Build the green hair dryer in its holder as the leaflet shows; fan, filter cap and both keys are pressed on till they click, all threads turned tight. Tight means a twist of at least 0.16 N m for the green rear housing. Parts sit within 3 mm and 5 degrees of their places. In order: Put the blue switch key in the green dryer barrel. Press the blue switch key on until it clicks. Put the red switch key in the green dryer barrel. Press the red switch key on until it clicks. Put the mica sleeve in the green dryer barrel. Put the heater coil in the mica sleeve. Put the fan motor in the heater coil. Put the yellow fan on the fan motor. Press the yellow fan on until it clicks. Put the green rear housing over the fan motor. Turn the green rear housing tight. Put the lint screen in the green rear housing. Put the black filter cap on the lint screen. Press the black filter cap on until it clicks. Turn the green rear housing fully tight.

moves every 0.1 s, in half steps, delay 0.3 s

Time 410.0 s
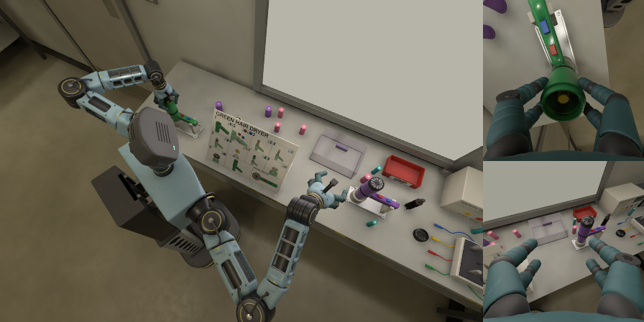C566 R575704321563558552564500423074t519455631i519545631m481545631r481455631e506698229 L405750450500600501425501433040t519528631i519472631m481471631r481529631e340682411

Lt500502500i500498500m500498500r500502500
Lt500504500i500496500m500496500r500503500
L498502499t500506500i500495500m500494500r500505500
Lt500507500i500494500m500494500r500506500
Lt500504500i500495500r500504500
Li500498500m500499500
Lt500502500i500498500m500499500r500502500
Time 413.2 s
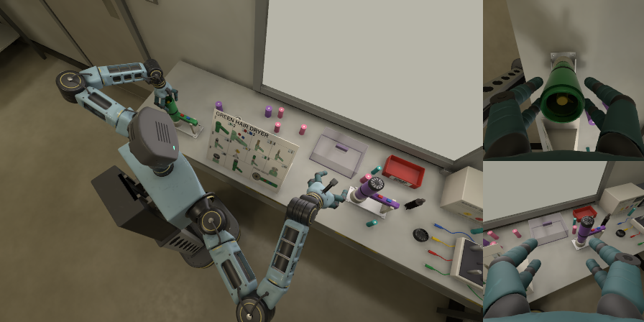C566 R575704321563558552564500423074t519455631i519545631m481545631r481455631e506698229 L405750451501600499543501590058t519538631i519463631m481463631r481537631e343673411

L497498497500360500500
L499500498500362500500
L499500498500362500500e512476495
L499500498500360500500
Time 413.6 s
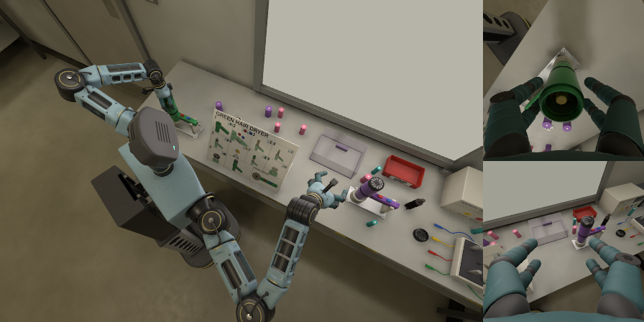C566 R575704321563558552564500423074t519455631i519545631m481545631r481455631e506698229 L405750450502600500466501594058t519538631i519463631m481463631r481537631e345670410

L499500498501360498500
L501500498501360498500
L501500498501384498500
L501498498500426500500
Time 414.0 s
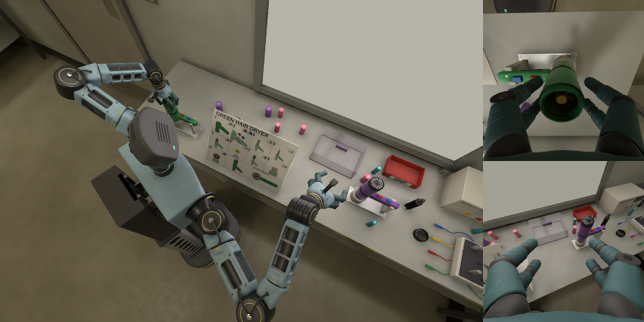C566 R575704321563558552564500423074t519455631i519545631m481545631r481455631e506698229 L405750450501600501409500542058t519538631i519463631m481463631r481537631e347666409

hold
hold
L498500499t500488500i500512500m500512500r500489500
Lt500491499i500514498m500514498r500486498
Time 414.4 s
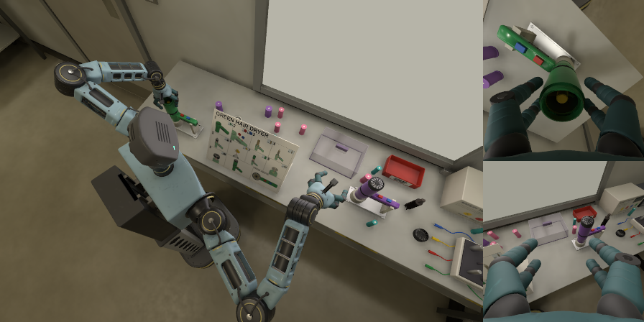C566 R575704321563558552564500423074t519455631i519545631m481545631r481455631e506698229 L405750450500600502401501483059t519538631i519463631m481463631r481537631e350661408

Lt500496500i500504500m500504500r500496500
Lt500497500i500504500m500504500r500496500
Lt500482496i500525493m500526493r500475493
Lt500469489i500544480m500545480r500456480
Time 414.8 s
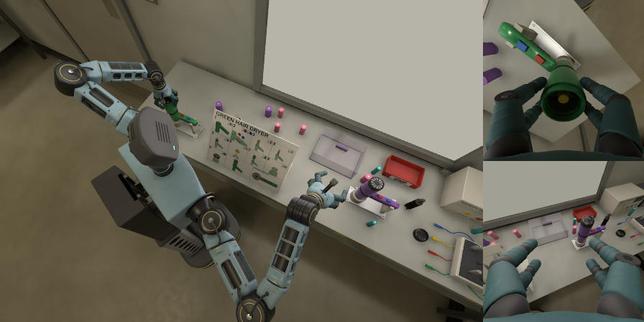C566 R575704321563558552564500423074t519455631i519545631m481545631r481455631e506698229 L405750450500600502402501481045t519531631i519469631m481469631r481530631e350660408

Lt499464483i500552469m500552469r500450470
Lt499467485i500550471m500549471r500452472
Lt499470487i500547474m500547474r500455475
Lt499472489i500545476m500545476r500457477
Lt499473490i500544478m500544478r500458479
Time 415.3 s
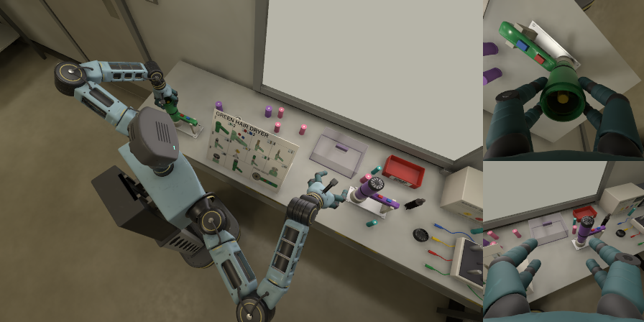C566 R575704321563558552564500423074t519455631i519545631m481545631r481455631e506698229 L405750450500600502402501481040t520527630i519471631m481471631r481528631e350660408

Lt499474490i500543479m500543478r500459480
Lm500542479r500460480
Lt499474491i500542480r500460481
L498498499500504500500t499475491
L498500499500522500500m500541480r500461481
L498502499500544500500
L498504499500578500500
L498506499500604500500
L499506502500622500500
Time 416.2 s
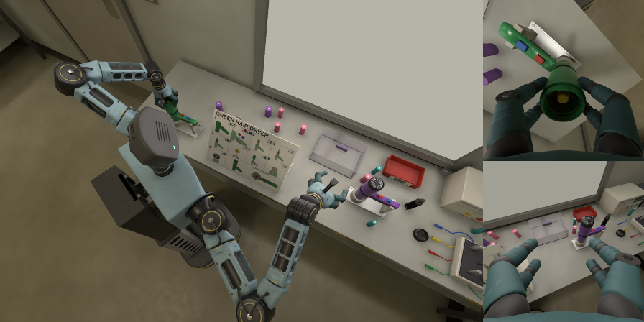C566 R575704321563558552564500423074t519455631i519545631m481545631r481455631e506698229 L405750450501600502401501484040t520527630i519471631m481471631r481528631e350661408

L499506502499630502500
L499506502499634502500
L499504502499634502500
L499504502500634500500
